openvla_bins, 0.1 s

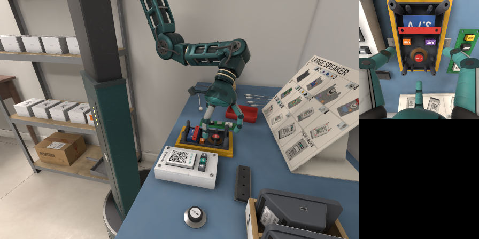R 127 24 620, 0 88 48, 69 -35 64, 112, tips 0 -65 152, 56 32 153, -55 32 153. Base. Camera 1239, 0 -88 -48

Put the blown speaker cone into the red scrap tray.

128 128 128 128 128 128 179 128 138 128 121 124 128 136 123 128 128 128 128
